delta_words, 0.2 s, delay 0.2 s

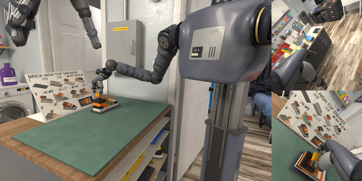R -248 238 1000, -1 100 10, -88 -5 46, 15, tips 15 26 124, 15 68 125, 6 45 63, -10 41 56, -22 42 51. L -125 -27 275, 0 100 0, 84 0 55, 96, tips 15 12 123, 21 -106 124, 4 -106 125, -13 -107 122, -28 -104 102. Base. Camera 371, 0 21 98, 100 -2 0

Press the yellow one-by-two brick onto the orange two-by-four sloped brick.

R right 30 up 3 away 31 tipaway 1 cw 3 tipright 1 close 15t501513497i501487497m500499500r500502499l500500500 L right 0 B500500500
